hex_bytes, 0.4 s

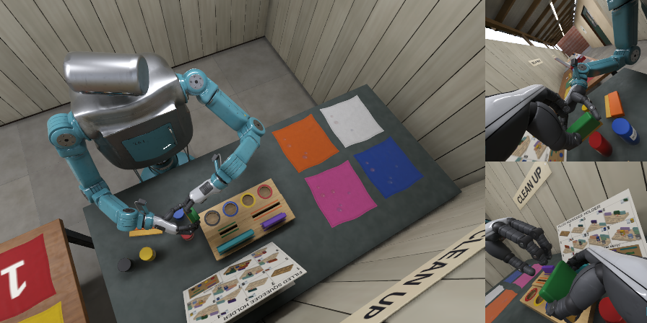R -147 1034 248, 74 34 59, 62 1 -78, 75, tips 15 5 125, 21 94 126, 4 94 125. L -122 977 269, -27 94 -22, 73 35 59, 44, tips 15 -18 124, 21 -76 126, 5 -76 125. Base. Camera 2016, 5 91 42, 100 -6 0

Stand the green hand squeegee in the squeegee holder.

80080080080080080060B8008008008008008008008008008047D895C8008008008BE800800800800800800800800800800800800
